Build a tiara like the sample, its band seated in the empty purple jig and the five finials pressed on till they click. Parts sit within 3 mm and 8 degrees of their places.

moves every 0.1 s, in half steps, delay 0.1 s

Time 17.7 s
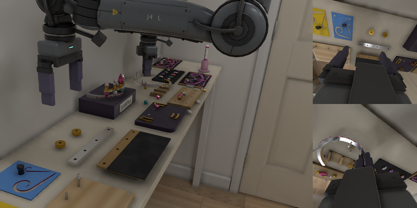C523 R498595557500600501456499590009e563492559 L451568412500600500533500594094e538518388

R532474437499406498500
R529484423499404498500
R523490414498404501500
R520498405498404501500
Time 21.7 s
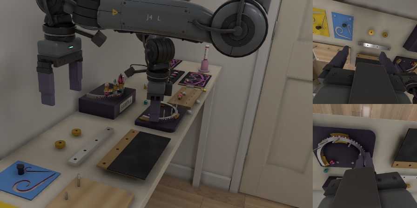C523 R507603462500600500491500400009e536499523 L451568412500600500533500594094e538518388

hold
hold
hold
hold
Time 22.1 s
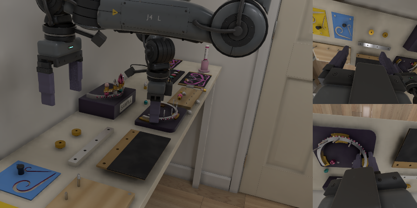C523 R507603462500600500491500400023e536499523 L451568412500600500533500594094e538518388

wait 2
R500496500
R500488500500502500503
R500474506500512500500
R500460517500528500500
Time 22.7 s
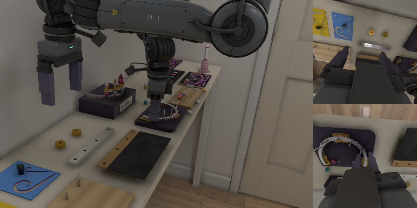C523 R507601462500600500490500401023e536499524 L451568412500600500533500594094e538518388

R503456531500550500500
R505460541500570500500
R506472549499584498500
R505486554500592500500
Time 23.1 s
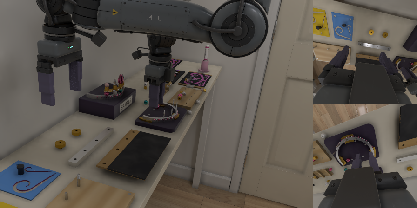C523 R507592469500600500449500414026e541500531 L451568412500600500533500594094e538518388

R506500555500594500500
R507510553500592500500
R505520547500582500500
R504526539500570500500
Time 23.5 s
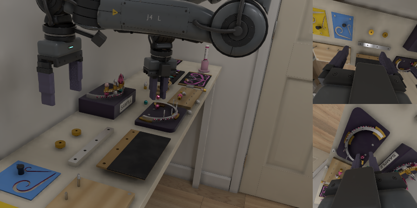C523 R509592481500600500406500467026e553503538 L451568412500600500533500594094e538518388

R504528528500548500500
R502524516500526500500
R500516504500512500500
R500508500
